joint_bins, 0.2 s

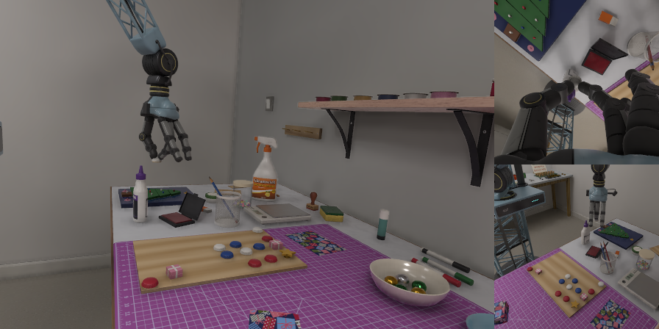R joints -44 28 -14 115 10 39 75, 557 308 214, 0 -1 -100, 61 -79 1, 6, tips 0 -17 176, 30 94 176, 0 13 179, -30 102 174. Torso joints 520. Camera 329 -695 344, 48 86 -15, 88 -48 7

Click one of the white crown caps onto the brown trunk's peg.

117 137 131 120 129 127 140 0 128 128 128 128 128 128 128 128 128 128 128 128 128
